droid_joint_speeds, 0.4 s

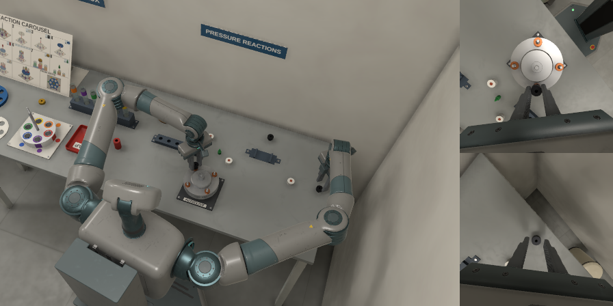R joints 100 47 -107 67 -79 84 -119, 713 -453 56, 0 1 -100, -67 -74 0, 39. L joints 102 24 -93 115 100 -87 -26, 501 44 109, 0 0 -100, -90 44 0, 27. Torso joints 586. Base. Camera -333 -439 1623, 52 21 -83, 46 -89 6

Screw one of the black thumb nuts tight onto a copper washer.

[0.00, 0.00, 0.00, 0.00, 0.00, 0.00, 0.00, 0.69, -0.10, 0.00, 0.12, -0.01, -0.04, -0.11, -2.13, 0.92, -0.001, 0.000, 0.000, 0.000]
